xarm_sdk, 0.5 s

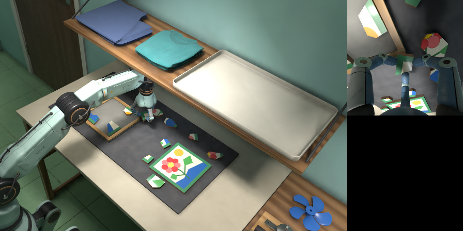R 658 -76 43, 0 0 -100, 62 -78 0, 34, tips 0 -27 133, 21 13 132, -20 12 132. Base. Camera -189 -897 1178, 57 44 -69, 66 -74 7
arm.set_servo_cartesian([657.9, -76.3, 43.4, -179.9, 0.0, 38.4])
arm.set_gripper_position(203)
arm.move_thumb(0.0, -26.7, 133.0)
arm.move_index(20.9, 13.5, 132.2)
arm.move_middle(-19.9, 12.4, 131.6)
base.move(0.0, 0.0, 0.0)

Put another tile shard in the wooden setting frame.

arm.set_servo_cartesian([643.2, 13.7, 43.2, -180.1, 0.1, 10.2])
arm.set_gripper_position(114)
arm.move_thumb(0.0, -16.3, 126.9)
arm.move_index(14.4, 2.9, 126.7)
arm.move_middle(-15.4, 6.9, 129.1)
base.move(0.1, -0.1, 0.0)
